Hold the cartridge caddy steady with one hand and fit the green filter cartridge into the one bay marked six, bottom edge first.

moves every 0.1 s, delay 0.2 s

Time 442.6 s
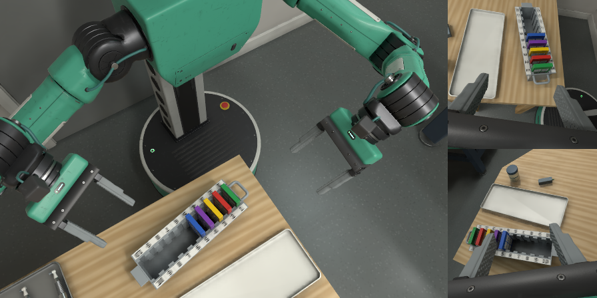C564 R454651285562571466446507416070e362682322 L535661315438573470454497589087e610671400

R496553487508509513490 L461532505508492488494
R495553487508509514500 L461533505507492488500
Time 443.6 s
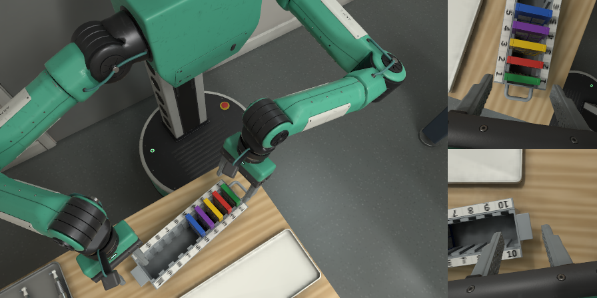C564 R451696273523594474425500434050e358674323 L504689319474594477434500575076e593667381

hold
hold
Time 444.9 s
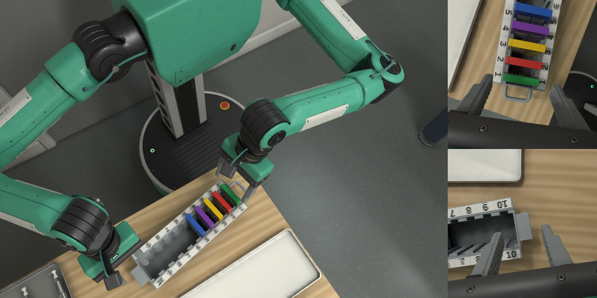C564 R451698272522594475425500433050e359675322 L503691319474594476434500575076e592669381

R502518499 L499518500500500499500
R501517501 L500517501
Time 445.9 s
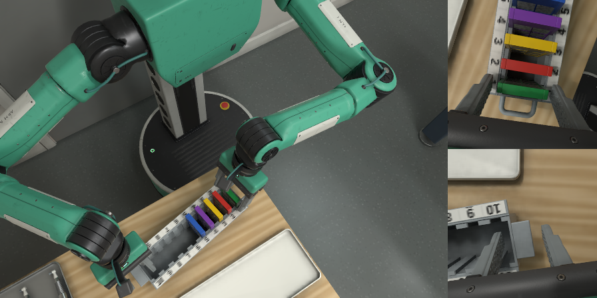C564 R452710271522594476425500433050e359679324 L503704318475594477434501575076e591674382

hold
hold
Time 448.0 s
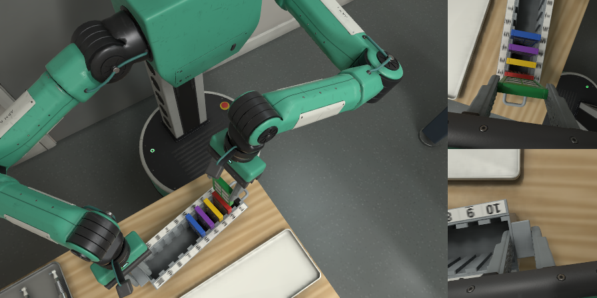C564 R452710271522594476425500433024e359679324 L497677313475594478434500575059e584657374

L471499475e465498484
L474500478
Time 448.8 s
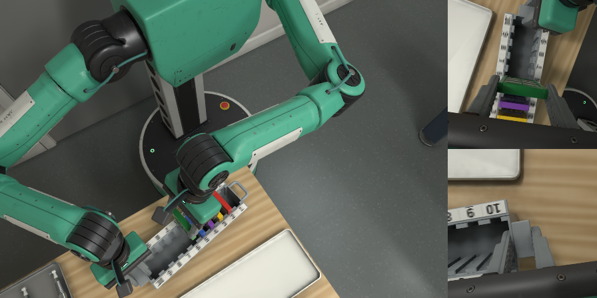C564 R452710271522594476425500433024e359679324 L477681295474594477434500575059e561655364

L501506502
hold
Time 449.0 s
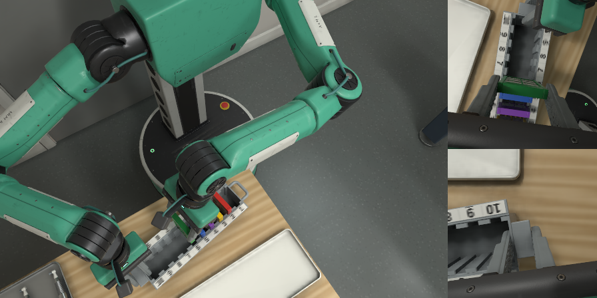C564 R452710271522594476425500433024e359679324 L476685295474594477434500575059e561658364

hold
hold
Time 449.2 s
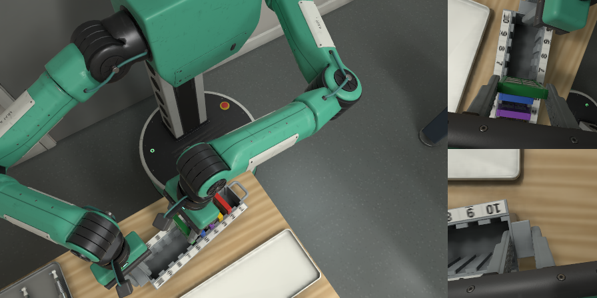C564 R452710271522594476425500433024e359679324 L476687295474594477434500575059e561659364

L500499501
L501501501
L502503501
L502504501
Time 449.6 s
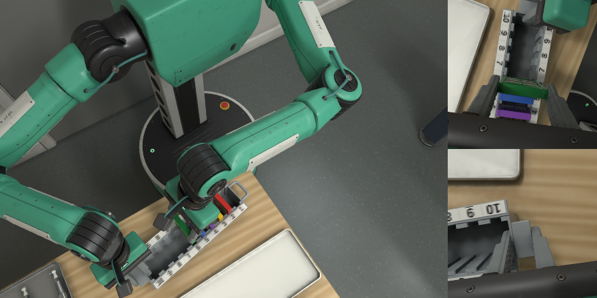C564 R452710271522594476425500433024e359679324 L476687295474594477434500575059e561659364

L501505501
L500505501
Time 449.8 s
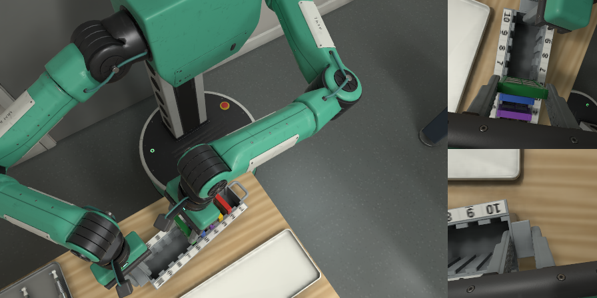C564 R452710271522594476425500433024e359679324 L477688294474594477434500575059e562659364

L500504501
L500504502
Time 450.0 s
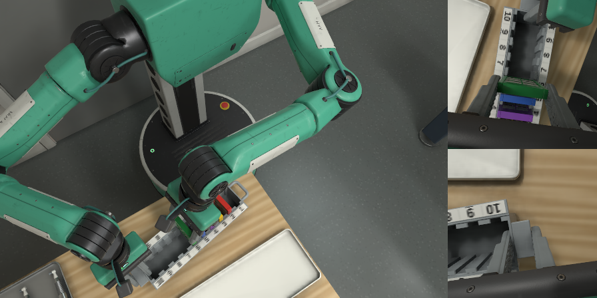C564 R452710271522594476425500433024e359679324 L477689294474594477434500575059e562660364

L500504502
L500504502
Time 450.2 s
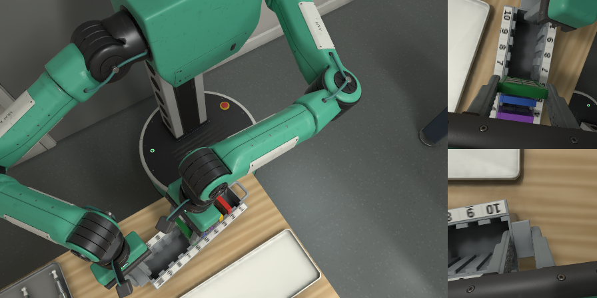C564 R452710271522594476425500433024e359679324 L476690294474594477434500575059e562660364

L500504501
L500504501
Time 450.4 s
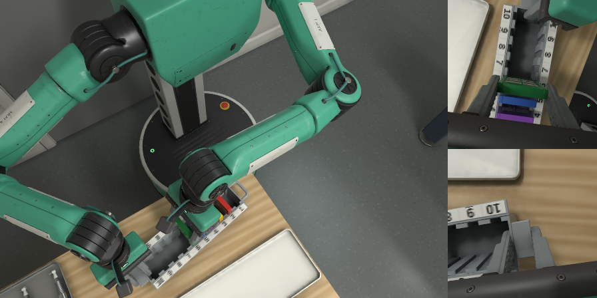C564 R452710271522594476425500433024e359679324 L476692294474594477434500575059e562661365

L500504502
L501505502
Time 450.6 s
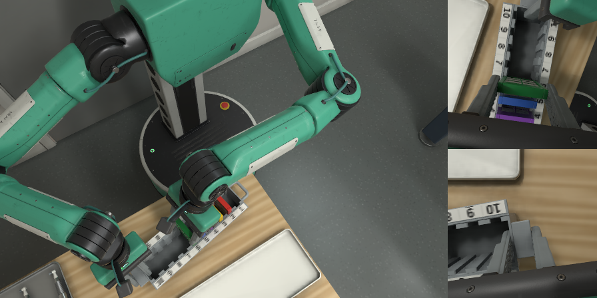C564 R452710271522594476425500433024e359679324 L476693294474594477434500575059e562662365

L501505502
L500504501
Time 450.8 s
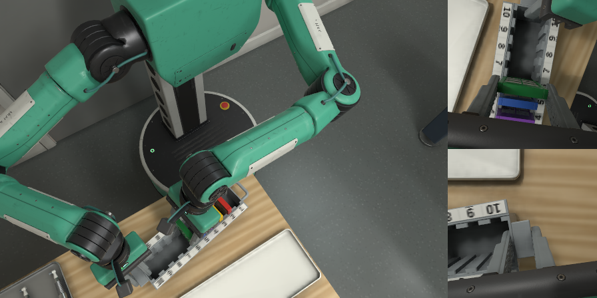C564 R452710271522594476425500433024e359679324 L476694294474594477434500575059e562663365

L500504501
L500504501
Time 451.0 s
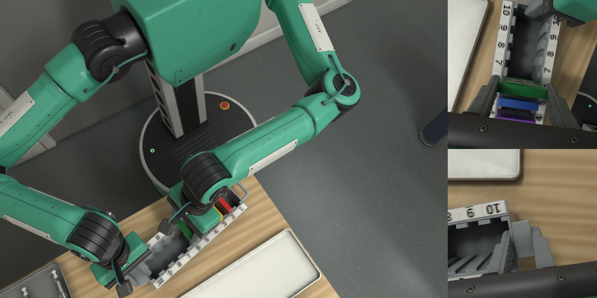C564 R452710271522594476425500433024e359679324 L477695295474594477434500575059e562663365

L501504502
L501504502
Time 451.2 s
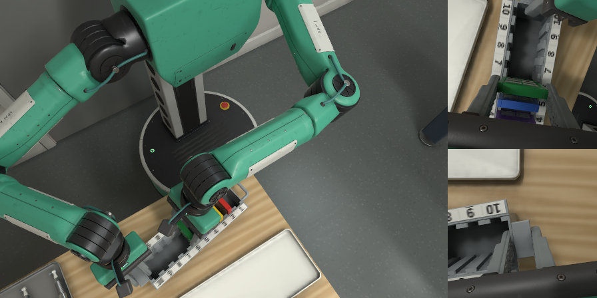C564 R452710271522594476425500433024e359679324 L476696294474594477434500575059e562664365

L500504501
L500505501
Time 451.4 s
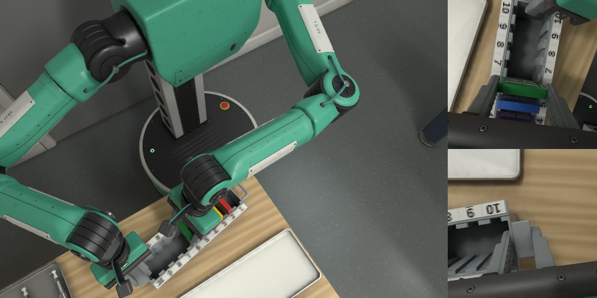C564 R452710271522594476425500433024e359679324 L477697295474594477434500575059e562664365

L500505501
L501504502
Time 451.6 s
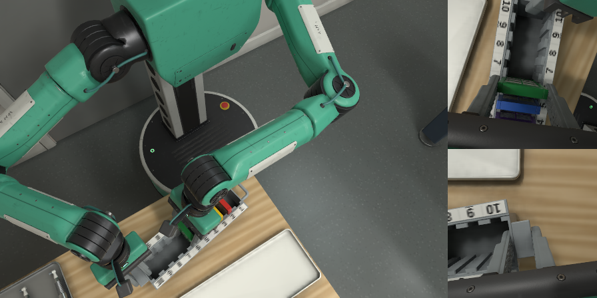C564 R452710271522594476425500433024e359679324 L477699294474594477434500575059e562665365

L501504502
L500504501
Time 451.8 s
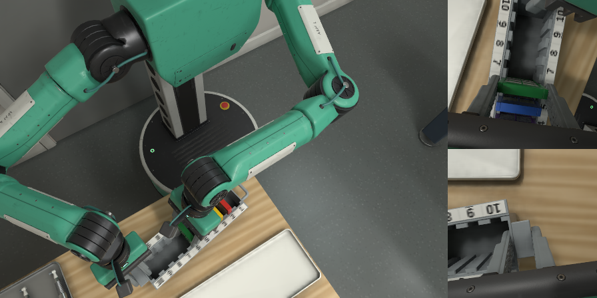C564 R452710271522594476425500433024e359679324 L476700294474594477434500575059e562665365

L500504501
L500504502
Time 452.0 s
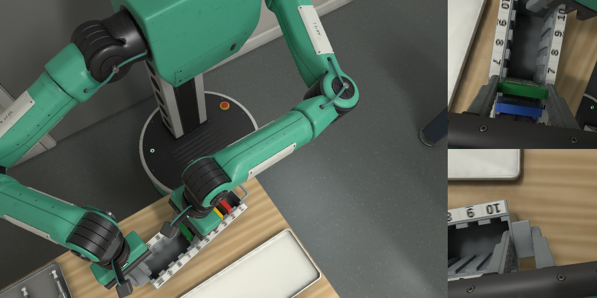C564 R452710271522594476425500433024e359679324 L477701295474594477434500575059e562666366

L501505502
L501504501
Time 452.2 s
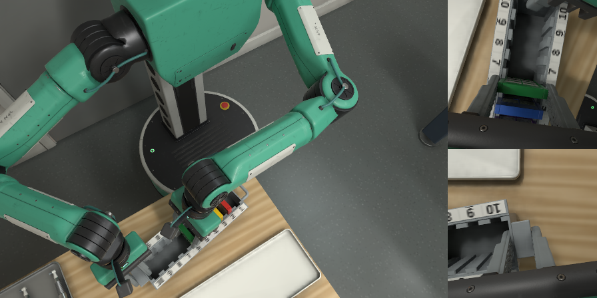C564 R452710271522594476425500433024e359679324 L476703294474594477434500575059e562667366

L501503501
hold
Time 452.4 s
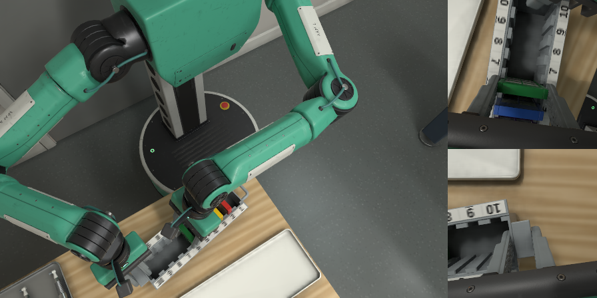C564 R452710271522594476425500433024e359679324 L477703295474594477434500575059e562667366

hold
L501501501501500500517
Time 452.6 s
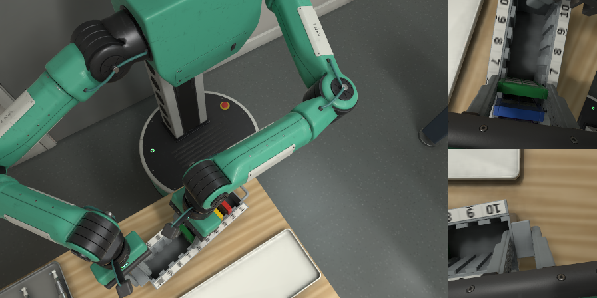C564 R452710271522594476425500433024e359679324 L477704295474594477434500575059e563668366

R500499502499500500526 L501500501
L500499501500500500500
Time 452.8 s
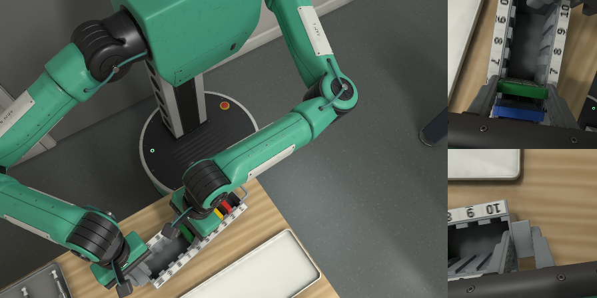C564 R452710271522594476425500433024e359679324 L477704295474594477434500575059e563667366

hold
R500498501 L500498502
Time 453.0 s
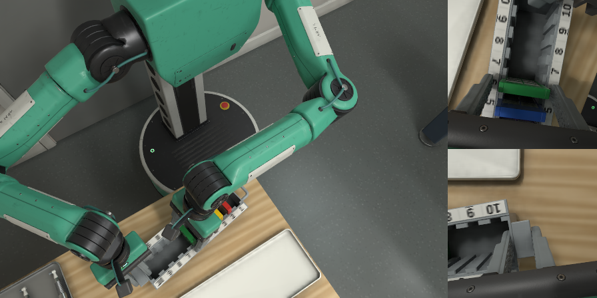C564 R452710271522594476425500433035e359679324 L477704294474594477434500575076e562668366

R500497501 L501498502
R499492503 L502495503
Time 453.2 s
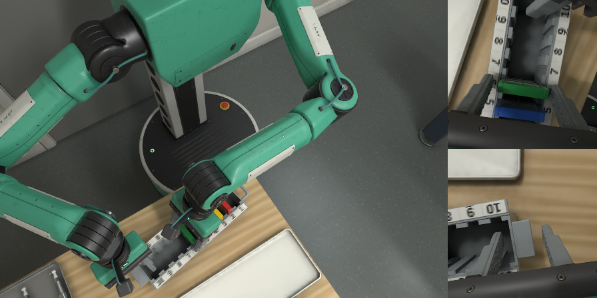C564 R452710271522594475425500433050e359679324 L477704294474594477434500575076e562667366

R497486505 L503490504
R495478507 L505481506
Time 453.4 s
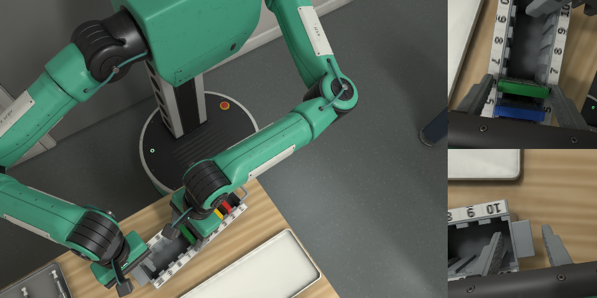C564 R452710271522594475425500433050e359679324 L477704295474594477434500575076e563667366

R493472507 L508472508
R490470506e496493501 L509466510e507487501
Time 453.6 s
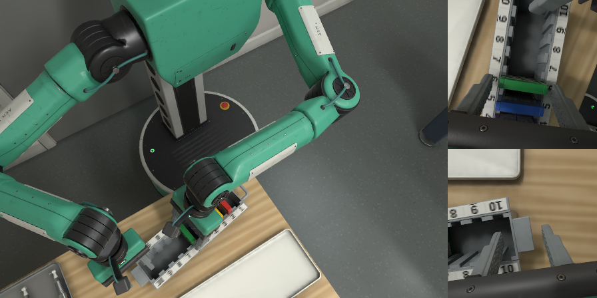C564 R452706272522594475425500433050e358677324 L478701295474594477434500575076e563667366

R488470505 L510463510e506486500
R486473502 L509466510
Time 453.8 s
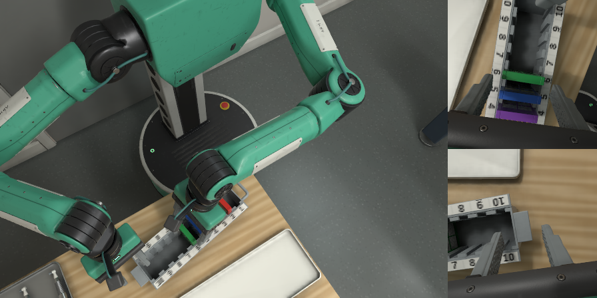C564 R449698273522594475425500433050e356674325 L480693297474594477434500575076e566662366

R485475499 L507471508
R488481499501501500500 L505479507
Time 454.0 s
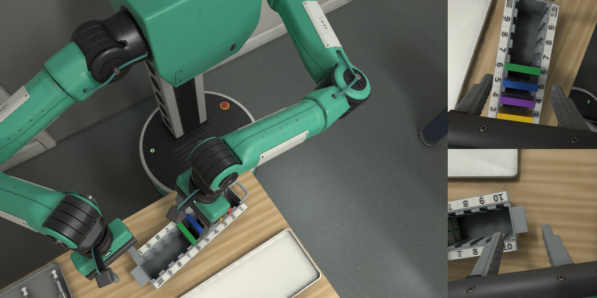C564 R446692274522594475425500433050e356674326 L482685299474594477434500575076e568659366

R491486499 L504485504
R495492500500500500500 L502493503
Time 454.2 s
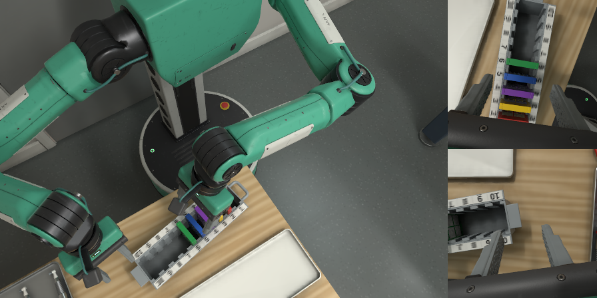C564 R444689273522594475425500434050e356674326 L483681300474594477434500575076e569658367

hold
hold
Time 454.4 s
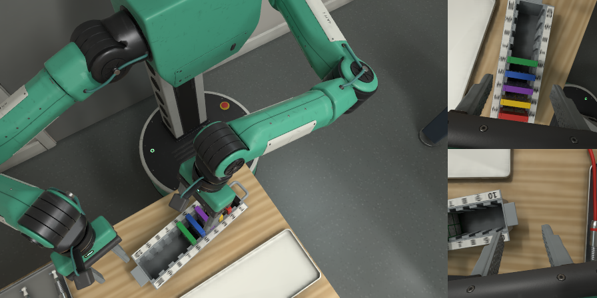C564 R442686273523594476425501434050e356674326 L484679301474594477434500575076e569656367

hold
hold
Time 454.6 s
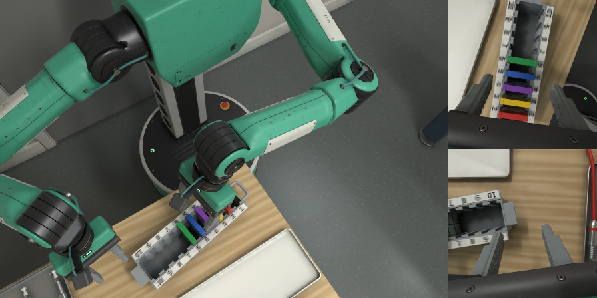C564 R442686273523594476425501434050e356674326 L484679301474594477434500575076e569656367

hold
hold
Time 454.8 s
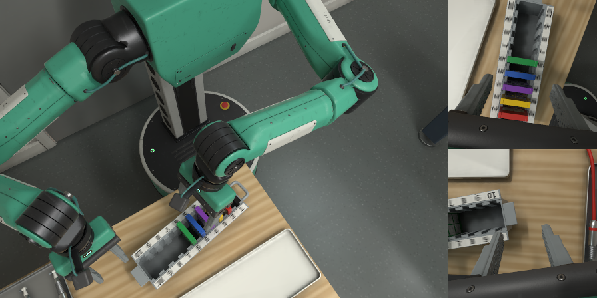C564 R442686273523594476425501434050e356674326 L484679301474594477434500575076e569656367

hold
hold
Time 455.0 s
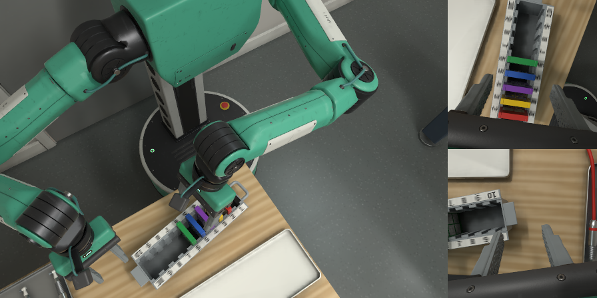C564 R442686273523594476425501434050e356674326 L484679301474594477434500575076e569656367

hold
hold
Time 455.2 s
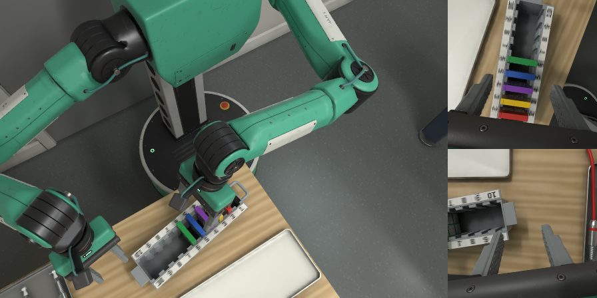C564 R442686273522594475425501434050e356674326 L484679301474594477434500575076e569656367

done
